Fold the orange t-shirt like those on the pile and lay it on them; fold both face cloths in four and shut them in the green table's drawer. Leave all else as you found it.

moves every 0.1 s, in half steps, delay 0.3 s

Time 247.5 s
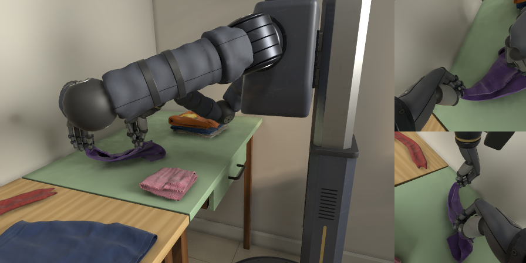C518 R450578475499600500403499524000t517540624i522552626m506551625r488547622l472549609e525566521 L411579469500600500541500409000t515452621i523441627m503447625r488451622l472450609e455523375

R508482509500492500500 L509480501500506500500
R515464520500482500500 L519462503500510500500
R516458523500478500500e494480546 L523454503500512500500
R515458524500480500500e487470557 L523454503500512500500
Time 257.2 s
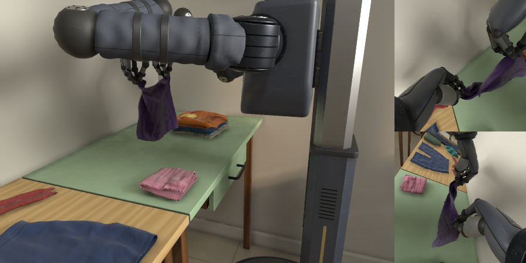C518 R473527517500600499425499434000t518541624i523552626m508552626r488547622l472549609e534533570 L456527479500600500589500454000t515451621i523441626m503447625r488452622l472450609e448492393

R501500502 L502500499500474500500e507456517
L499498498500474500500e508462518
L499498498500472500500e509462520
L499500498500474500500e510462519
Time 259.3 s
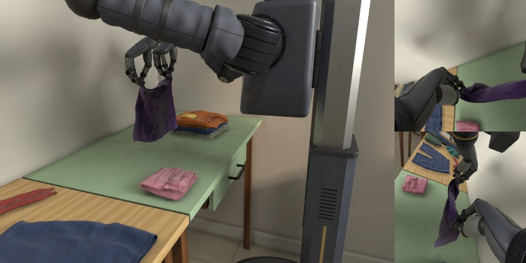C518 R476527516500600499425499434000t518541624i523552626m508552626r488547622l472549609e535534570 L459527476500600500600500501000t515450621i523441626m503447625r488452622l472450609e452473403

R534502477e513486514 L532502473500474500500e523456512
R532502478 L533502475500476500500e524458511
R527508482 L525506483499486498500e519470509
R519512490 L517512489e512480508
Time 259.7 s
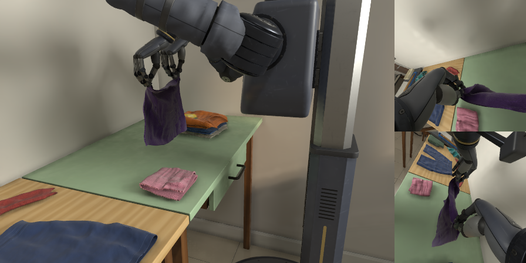C518 R483528510500600500425499434000t518541624i523552626m508552626r488547622l472549609e538533572 L466528471500600500598500520000t515450621i523441626m503447625r488452622l472450609e456464405

R515514494 L514514492e509486507
R513516495 L513516495e508488509
R504518498 L504516498
R493520503 L493518503
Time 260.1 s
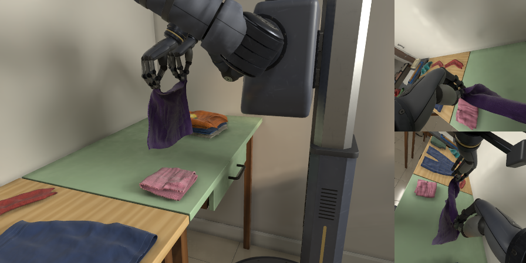C518 R489529507499600499425499434000t518541624i523552626m508552626r488547622l472549609e540533573 L472529466500600500595500531000t515450621i523441626m503447625r488452622l472450609e461457407

R485520506 L485520506
R483520507 L483522507
R485520506 L485522506
R485520506 L487520505
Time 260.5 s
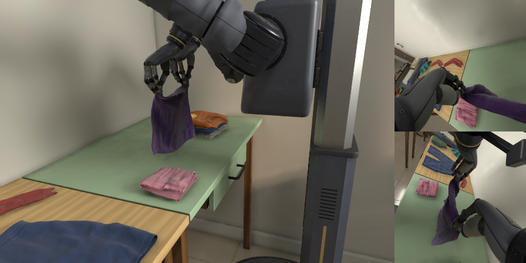C518 R490533506500600499425499434000t518541624i523552626m508552626r488547622l472549609e543536573 L472533466500600500595500531000t515450621i523441626m503447625r488452622l472450609e461456408

R482522508 L482520508
R474524511 L474522511
R471524513 L471524514
R471524513 L471524513
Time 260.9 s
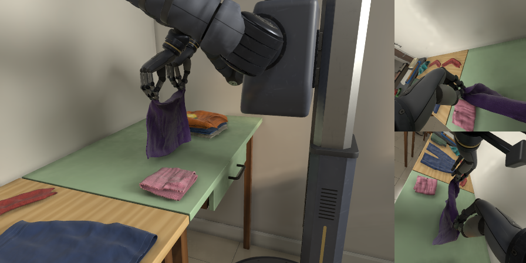C518 R487538508500600499425499434000t518541624i523552626m508552626r488547622l472549609e545538573 L469538467500600500595500531000t515450621i523441626m503447625r488452622l472450609e459459410

R472522512 L472524512
R472522512 L472524512
R472524512 L472524512
R471524513 L471524513
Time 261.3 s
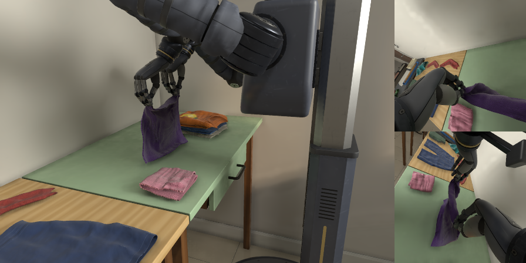C518 R480543511500600499425499434000t518541624i523552626m508552626r488547622l472549609e545540572 L463543470501600500595500531000t515450621i523441626m503447625r488452622l472450609e457463411

R469526513 L469524513
R465526515 L466524517
R466526517 L465526515
R466526517 L463526516
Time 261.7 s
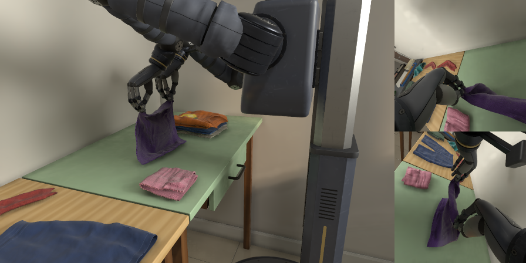C518 R474548513500600499425499434000t518541624i523552626m508552626r488547622l472549609e545542571 L457548473501600500595500531000t515450621i523441626m503447625r488452622l472450609e455468412

R463526516 L466526517
R463526516 L465526515
R465524515 L465526515
R465524515 L463526516
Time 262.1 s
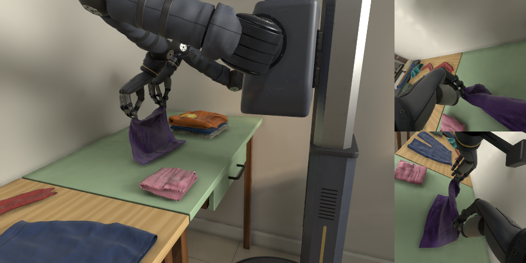C518 R467554517500600499425499434000t518541624i523552626m508552626r488547622l472549609e544543569 L449554476501600500595499531000t515450621i523441626m503447625r488452622l472450609e453472414

R463524516 L463526516
R463524516 L463524516
R466524517 L465524515
R466524517 L465522515
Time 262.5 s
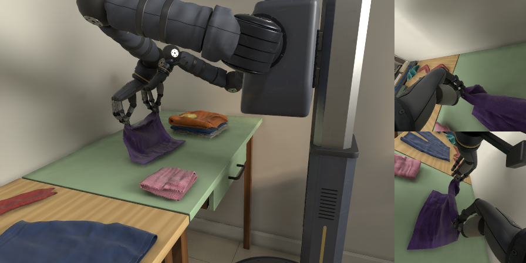C518 R459560520500600499425500434000t518541624i523552626m508552626r488547622l472549609e541545567 L441560480501600500595500531000t515450621i523441626m503447625r488452622l472450609e452477416

R465524515 L466522517
R463524516 L464524517
R463524516 L463524516
R467522514 L467522514e495536504
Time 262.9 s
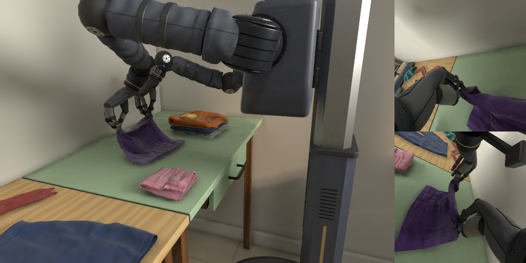C518 R450565524500600499425499434000t518541624i523552626m508552626r488547622l472549609e537545565 L433565483501600500595500531000t515450621i523441626m503447625r488452622l472450609e451482419

R480512509 L480512509e496530500
hold
hold
hold
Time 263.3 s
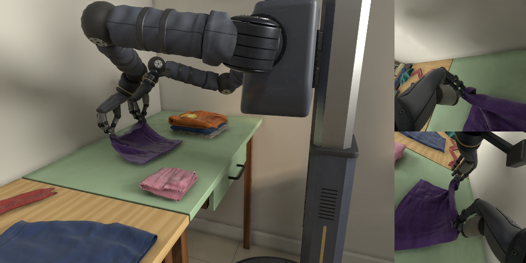C518 R443571527500600499425499434000t518541624i523552626m508552626r488547622l472549609e533545562 L425570487501600500595500531000t515450621i523441626m503447625r488452622l472450609e451489421

hold
R500502500 L500502500
hold
R500502500 L500502500
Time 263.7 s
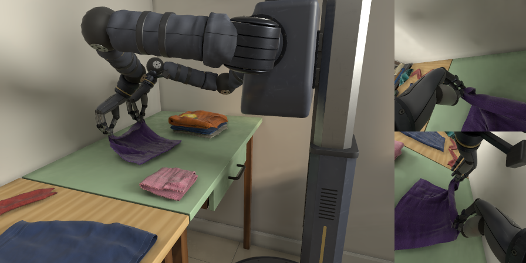C518 R442571527500600499425499434000t518541624i523552626m508552626r488547622l472549609e532545561 L424571487500600500595500531000t515450621i523441626m503447625r488452622l472450609e450490421

R500500500
hold
hold
R512500493 L508498494500496500500
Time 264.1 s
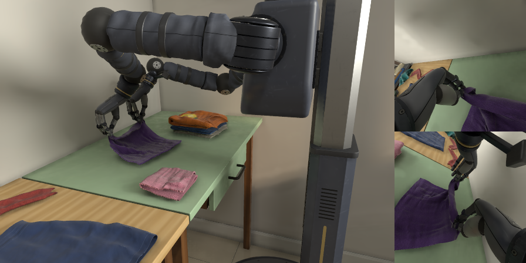C518 R442571528500600499425499434000t518541624i523552626m508552626r488547622l472549609e532545561 L424571487500600500595500531000t515450621i523441626m503447625r488452622l472450609e450490421

R523500488 L517498489500494500500
R529502487 L521496487500494500500
R529502488 L521496489500494500500
R527500486 L521498487500494500500
R527502486 L519498488500494500500
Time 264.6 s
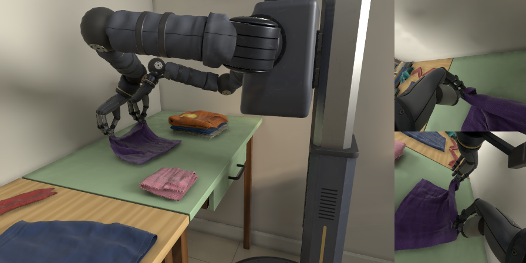C518 R444571526500600499425499434000t518541624i523552626m508552626r488547622l472549609e534546562 L426571486500600500594500533000t515450621i523441626m503447625r488452622l472450609e450490421

R525504487 L519502488500494500500
R524506490 L521506489500494500500
R524508490 L521508489498496501500
R524508490 L519506490498496501500
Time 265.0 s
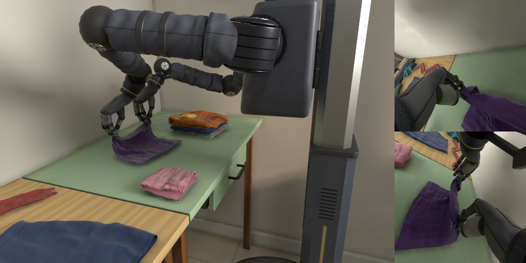C518 R450572523500600499425499434000t518541624i523552626m508552626r488547622l472549609e539548564 L430571484500600500593500537000t515450621i523441626m503447625r488452622l472450609e450490419

R524510490 L520508491500496500500e501496502
R524508490 L521508489500494500500
R524508490 L521506489
R524508490 L519508490499496498500
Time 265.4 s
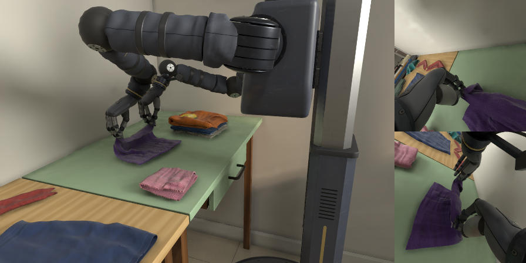C518 R455573521500600499425499434000t518541624i523552626m508552626r488547622l472549609e543550565 L435572481500600500591500541000t515450621i523441626m503447625r488452622l472450609e450490419

R521510489 L518510490499496498500
R519514490 L518512492500496500500
R518514492 L517514493500496500500
R518514492 L517516493500496500500
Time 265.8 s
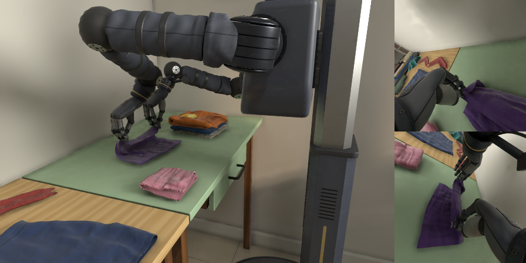C518 R461575519500600499425499434000t518541624i523552626m508552626r488547622l472549609e547551565 L439574479500600500590500543000t515450621i523441626m503447625r488452622l472450609e450490419

R519514490 L516514491500496500500
R519514490 L516514491500496500500
R518514492 L516514491500496500500
R518514492 L517516493
